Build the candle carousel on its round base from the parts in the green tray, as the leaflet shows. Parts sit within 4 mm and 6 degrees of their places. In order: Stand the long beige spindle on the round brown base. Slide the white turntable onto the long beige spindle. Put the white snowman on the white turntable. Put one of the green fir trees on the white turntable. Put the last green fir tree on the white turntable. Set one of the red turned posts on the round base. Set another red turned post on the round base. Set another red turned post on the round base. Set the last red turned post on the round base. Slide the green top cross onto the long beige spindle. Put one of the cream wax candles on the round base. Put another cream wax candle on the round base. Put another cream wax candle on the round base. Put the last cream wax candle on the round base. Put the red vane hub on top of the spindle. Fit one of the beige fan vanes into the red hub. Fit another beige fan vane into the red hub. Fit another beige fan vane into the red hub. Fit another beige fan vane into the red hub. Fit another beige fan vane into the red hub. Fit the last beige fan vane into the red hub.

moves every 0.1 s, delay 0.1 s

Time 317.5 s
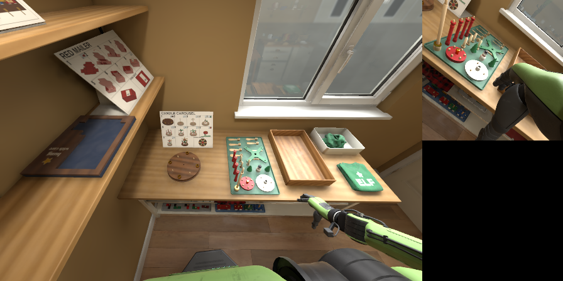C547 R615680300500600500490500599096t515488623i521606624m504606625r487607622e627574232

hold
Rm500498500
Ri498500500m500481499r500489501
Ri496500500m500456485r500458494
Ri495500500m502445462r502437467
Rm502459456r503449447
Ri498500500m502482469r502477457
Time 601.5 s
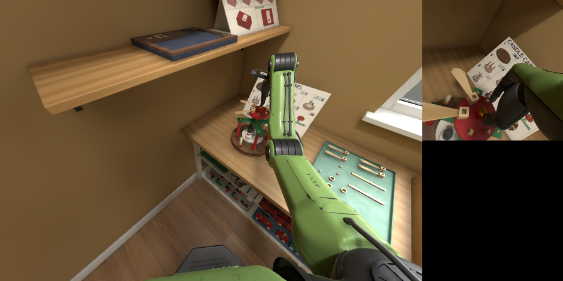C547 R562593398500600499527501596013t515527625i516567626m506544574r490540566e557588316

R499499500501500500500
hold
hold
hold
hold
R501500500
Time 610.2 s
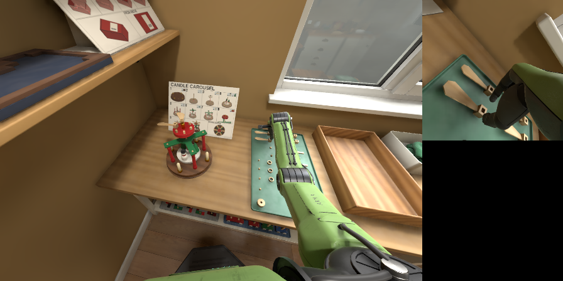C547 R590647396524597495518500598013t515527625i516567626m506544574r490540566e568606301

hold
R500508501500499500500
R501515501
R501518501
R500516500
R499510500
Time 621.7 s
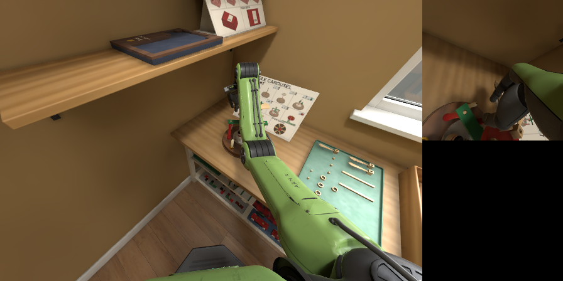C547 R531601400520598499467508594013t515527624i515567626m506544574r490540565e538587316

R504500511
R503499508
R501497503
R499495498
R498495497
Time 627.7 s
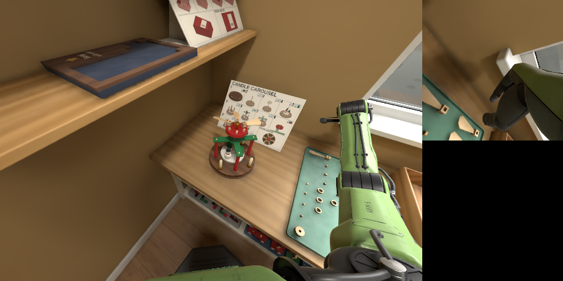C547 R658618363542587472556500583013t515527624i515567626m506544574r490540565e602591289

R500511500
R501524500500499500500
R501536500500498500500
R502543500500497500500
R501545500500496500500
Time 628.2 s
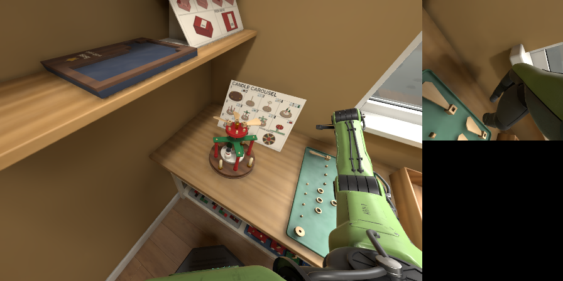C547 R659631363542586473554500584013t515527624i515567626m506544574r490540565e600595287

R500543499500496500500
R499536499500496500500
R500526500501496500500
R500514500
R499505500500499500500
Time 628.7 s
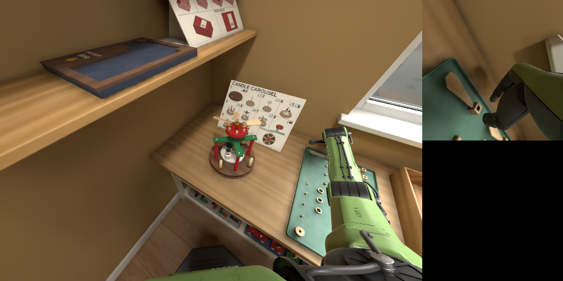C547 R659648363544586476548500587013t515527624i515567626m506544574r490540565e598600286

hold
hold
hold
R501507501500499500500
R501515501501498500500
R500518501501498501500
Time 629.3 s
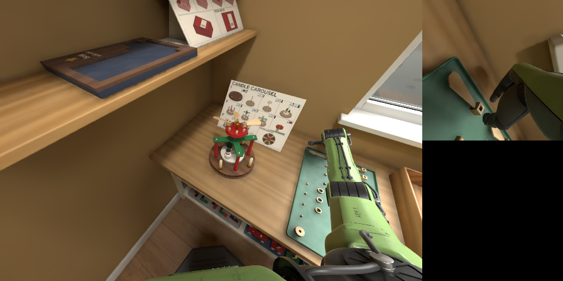C547 R659650363544587476547500588013t515527624i515567626m506544574r490540565e597600287

R500515500
R501508500501500501500
R500503500
hold
Rt500504500i500494500
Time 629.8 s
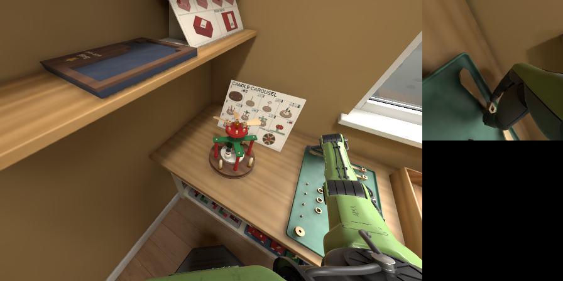C547 R659655364543588478547500589013t515527624i515567626m506544574r490540565e596600287

hold
Rt500504500i501493499
Rt500504500i501493499
Rt500500499i500498500
Rt501504499i501495499m500500498r500500499
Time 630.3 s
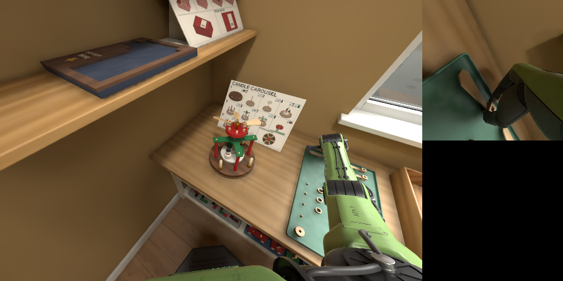C547 R659655364543587478547500589007t515530625i516561626m506544574r490540566e596600287

Rm500500497r500500497
Rt501505499i501495498
R500500500t500505499m500500497r500500497
Rm500500497r500501498
hold
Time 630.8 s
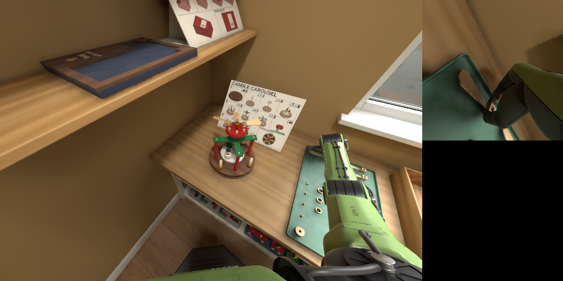C547 R659655364543587478547500589007t515530624i516560625m506544570r490541562e596600287

R500498500
R500492500500501500500
R500484500500503500500
R498472501500505501500
R496461502500506501500
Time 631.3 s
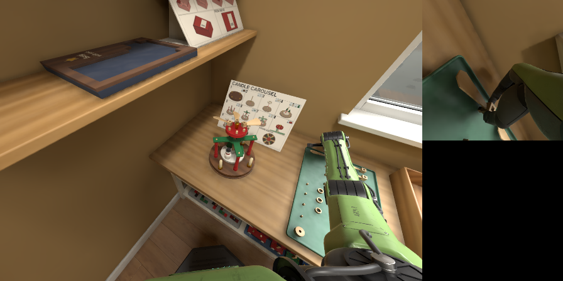C547 R659649364542588476550500587006t515530624i516560625m506544569r490541561e597599287

R490453504500505501500
R482450506500504501500
R473453508499501502500
R467458510499498502500
R461463512499494501500
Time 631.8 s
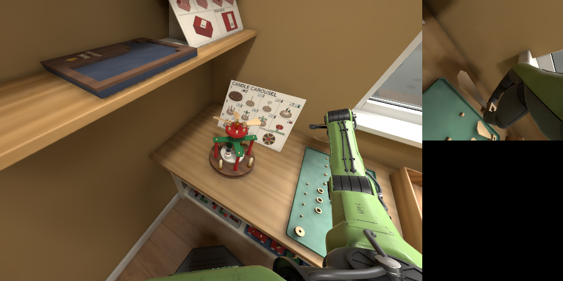C547 R648625367539589474553501585006t515530624i516560625m506544569r490541561e598596290

R457467512499492501500
R455469513498490502500
R455469513498489502500
R455469513499488501500t502505499i500496499m500500499
R456470513499487501500
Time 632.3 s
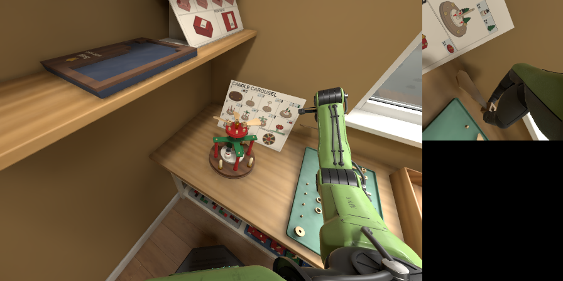C547 R625608374541589480537504593007t515530624i516560625m506544569r490541561e591596296

R456469513499486502500
R455469513499486502500
R455469513499486502500
R457470512499486502500
R465475510499488501500
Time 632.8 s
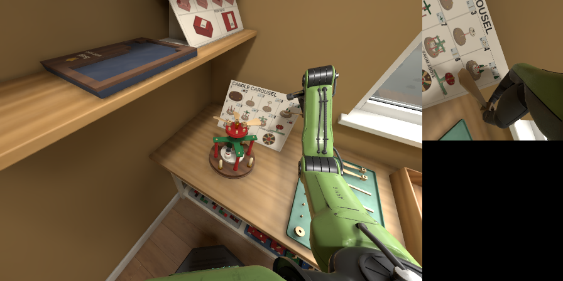C547 R602592381543590489512506599007t516531624i516560625m506544569r490541561e579592306

R474482508500491501500
R486490505500495501500
R495496502
hold
hold
B498500504
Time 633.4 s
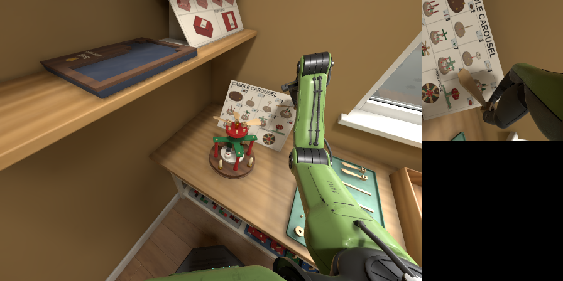C547 R595587383543590493503507600007t516531624i516560625m506544569r490541561e575590309

Rt499505499 B491500514
B480500528
R498498498 B470499540
R498497497 B462499549
B455498558
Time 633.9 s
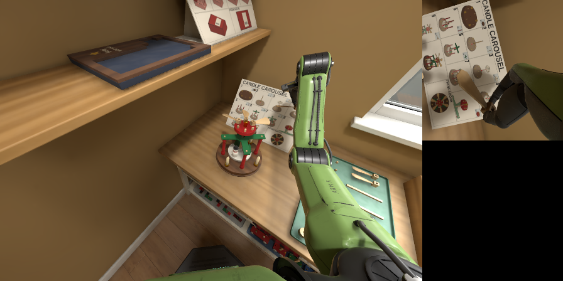C547 R595587383543590492503507600006t515531624i516560625m506544569r490541561e573589308

R500500500 B451498566
B450498570
B452498569
B454498567
B460498560
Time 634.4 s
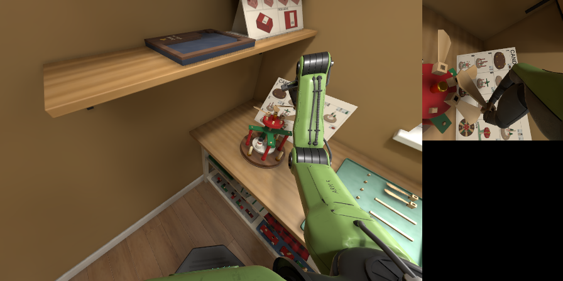C547 R595587383542590493503506600006t515531624i516560625m506544569r490541561e573589309

B467499548
R500501501 B477500534
B487500519
R501501501
R501501502
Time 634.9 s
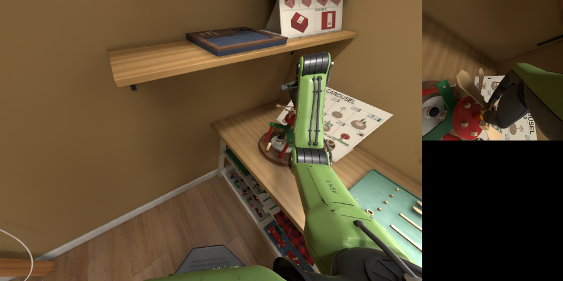C547 R595587383543590493503506600006t515531624i516560625m506544569r490541561e575590310

hold
hold
hold
hold
hold
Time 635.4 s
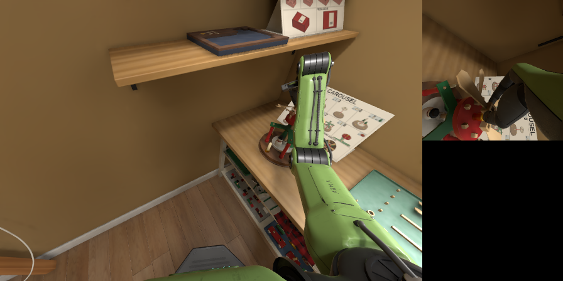C547 R595587383543590493503507600006t515531624i516560625m506544569r490541561e575590310

hold
hold
hold
R498509501500501501500
R496518502500502502500
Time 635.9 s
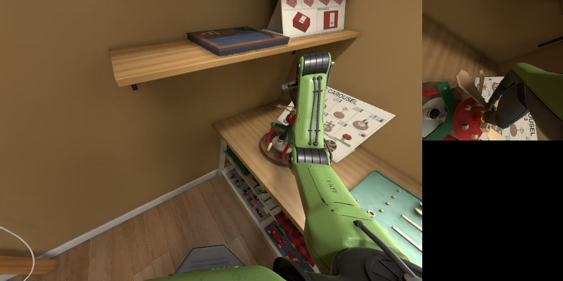C547 R595588383542590492504507600006t515531624i516560625m506544569r490541561e575590309

R496522501500502502500
R498519501
R499512500
hold
hold
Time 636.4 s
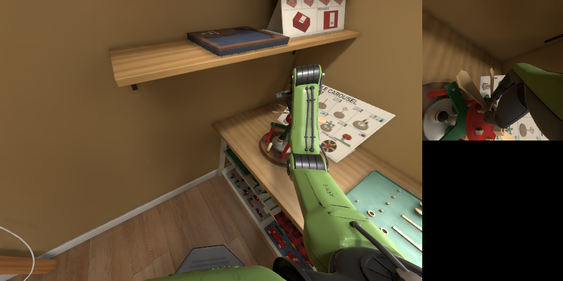C547 R594596383541591492506507600006t515531624i516560625m506544569r490541561e574594307

R499499500500500500500
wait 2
R500501500
hold
R500505499
R500507499
R500506499
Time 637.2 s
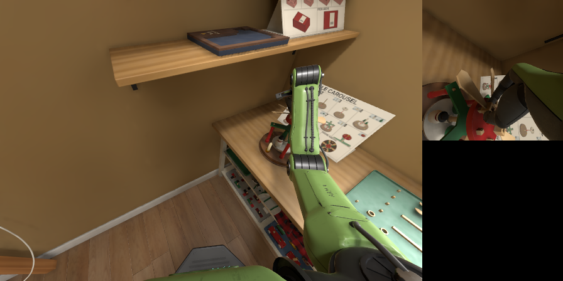C547 R594597383541591491506507600006t515531624i516560625m506544569r490541561e574595306

hold
hold
hold
Rt502505499
hold
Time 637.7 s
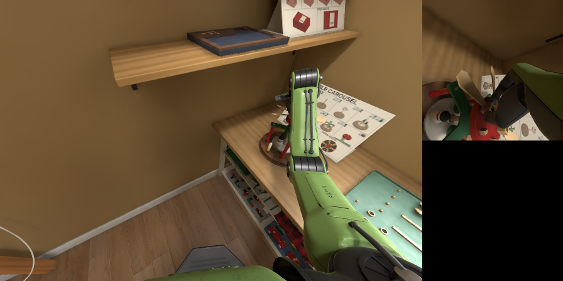C547 R594598383541591491506507600006t515531624i516560625m506544569r490541561e574596306

R500501501500501501500
R501504502501503502500
R501504502501503502500
R500503501500502501500
hold
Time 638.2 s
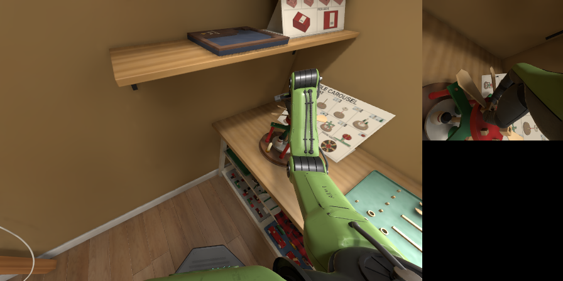C547 R594599384539592491509506599006t516531624i516560625m506544569r490541561e574596306

hold
hold
R500500500t500503500i500498500
Rt499500500i500499500
Rt500498500i500501500
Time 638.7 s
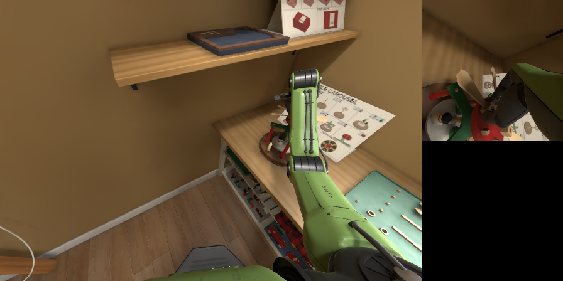C547 R594600384538592491509506599007t516530625i515561626m506544568r490541561e574596306

Rt501497500i500503500
Rt501496500i500504500
Rt500497500
Rt499500500i499504500m500500502r500499502
Rm500499504r500499503
Rr500499504
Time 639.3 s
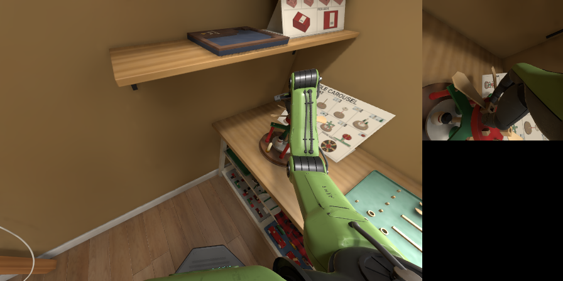C547 R594600384538592490509506599013t516526625i515565626m506544569r490541562e574596306

Rm500499503
R502495503m500500502
R508488509
R516487519500499500500
R524493529500498500500
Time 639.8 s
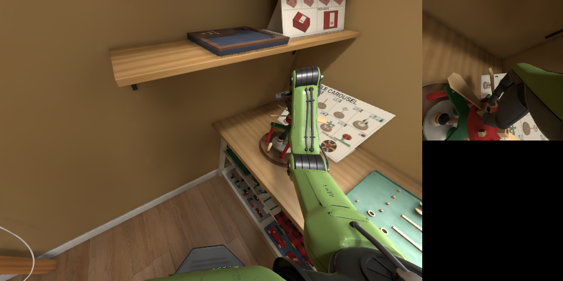C547 R596597386538592491509506599013t515527625i515567626m506543574r490540565e575591309

R527500532500497500500r500500501
R526506530501497500500
R523510520
R521514507501502499500
R521512494501505499500
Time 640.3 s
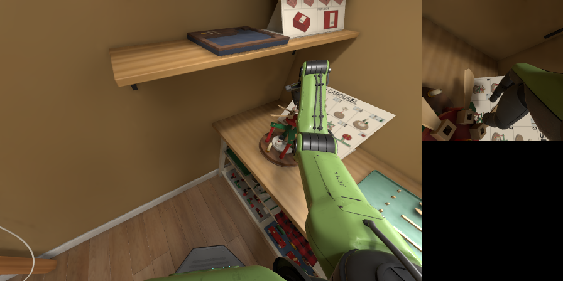C547 R609599399538592491506507600013t515527625i515567626m506543574r490540566e576578314

R524507486501508500500
R523502482500509500500
R518501482500509500500
R512500483500507500500
R508499486500506500500
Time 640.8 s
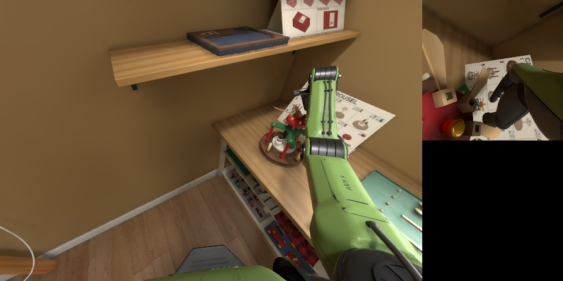C547 R620601392537592487520506598012t515528625i515567626m506543574r490540566e582582309

R506499488500505500500
R504500489500504500500
R502499493
R500496499500500500500
R499495502500499500500
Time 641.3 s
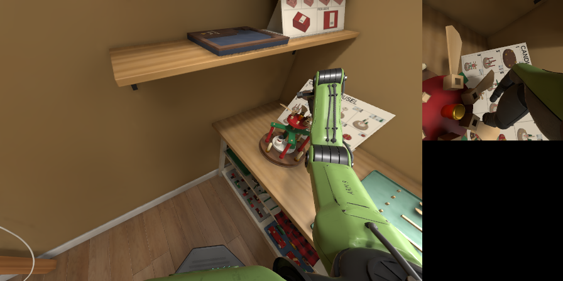C547 R622601387536592484527506596012t515528625i515567626m506543574r490540566e584584307

R499497502
hold
hold
hold
R506491499500499498500
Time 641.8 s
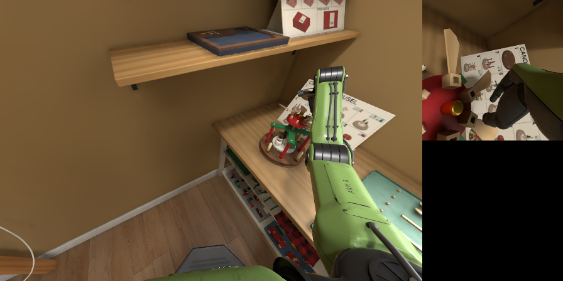C547 R622600388536592484526506596012t515528625i515567626m506543574r490540566e584584308

R513484497501498495500
R519486495502496491500
R520496494502495489500
R514500496
R505501499501499497500
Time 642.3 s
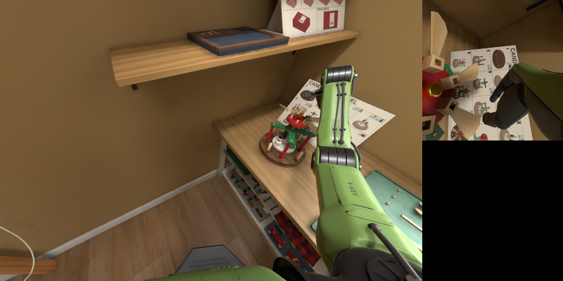C547 R631595386548587489521501598012t515528625i515567626m506543574r490540566e588585305

hold
hold
hold
B502500494
B506500484
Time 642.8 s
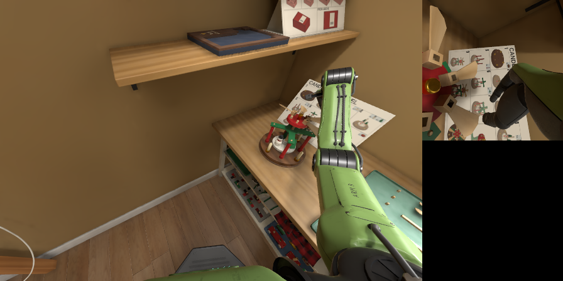C547 R631595386549587490520500598012t515528625i515567626m506543574r490540566e589585304

B510500472
R501500500 B514500461
B518499450
R502500499 B522499440
B524498434
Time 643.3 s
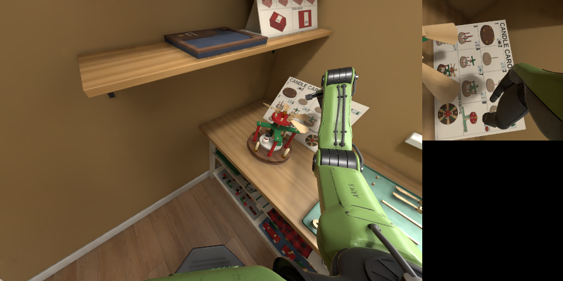C547 R631595386549586490521500598012t515528625i515567626m506543574r490540566e589585304

B526498427
R500500500500500500500 B528498423
B530498419
R500500500 B531497416
R501500500 B530497416
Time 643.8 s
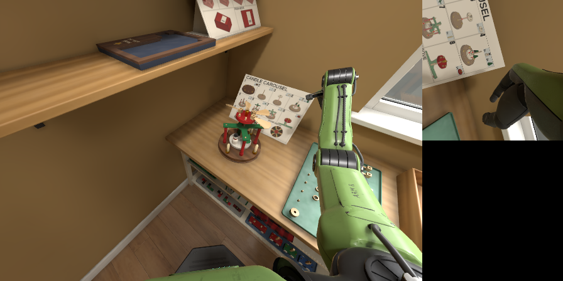C547 R631595385549586490521500598012t515528625i515567626m506543574r490540566e589585304

B529497419
B528498425
R499499499 B527498429
B525498435
R499500500 B521498442
